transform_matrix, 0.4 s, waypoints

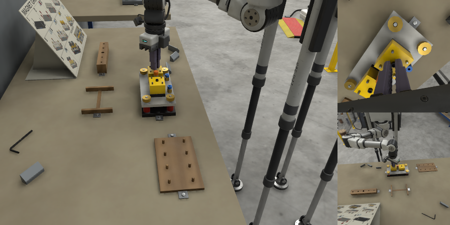R 617 90 111, 0 1 -100, -63 -78 -1, 8. Base. Camera 689 1062 608, -10 -81 -58, -99 11 2
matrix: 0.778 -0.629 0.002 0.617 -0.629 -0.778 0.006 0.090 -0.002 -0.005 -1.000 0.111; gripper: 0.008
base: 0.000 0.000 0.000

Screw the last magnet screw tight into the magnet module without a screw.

matrix: -0.027 -1.000 0.000 0.617 -1.000 0.027 -0.001 0.089 0.001 0.000 -1.000 0.110; gripper: 0.000
base: 0.001 0.000 0.000
